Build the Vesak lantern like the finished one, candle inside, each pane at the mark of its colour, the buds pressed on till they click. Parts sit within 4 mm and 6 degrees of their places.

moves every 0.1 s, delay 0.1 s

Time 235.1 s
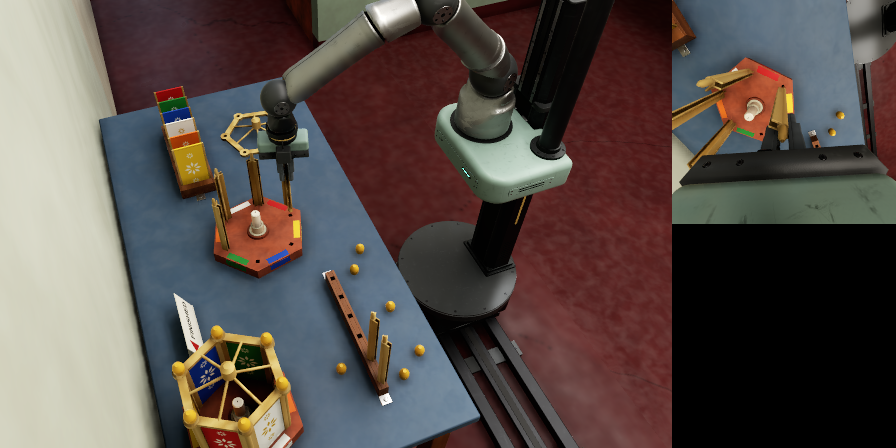C550 R470755503501600499600499506010e547652524

hold
R500500500500500500500
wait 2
R500501500
R500503500
R499504499
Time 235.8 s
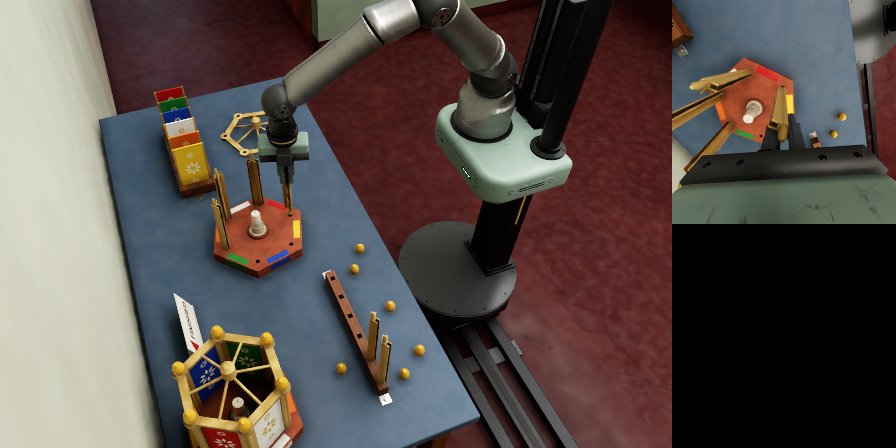C550 R470757503501600499600499506010e546653524

R499505499500500501500
R500505500
R500505500
R500505500
R500505500
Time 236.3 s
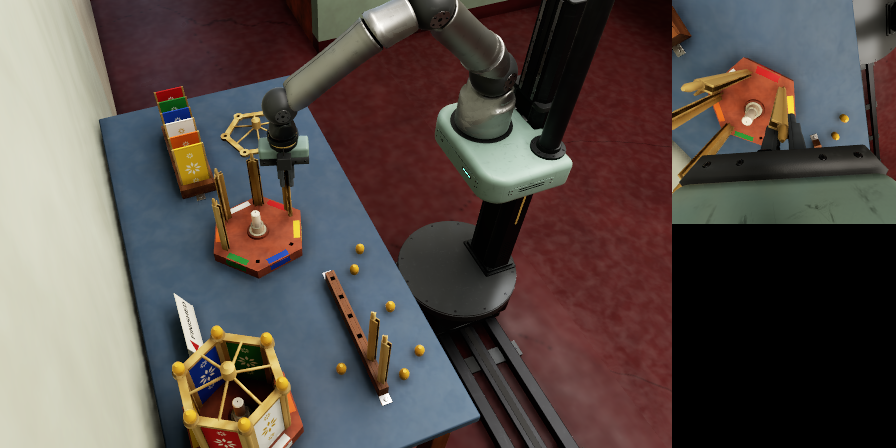C550 R470759503500600500600500506010e545654523

R500505500
R500506500
R500505500
R500505500
R500505500
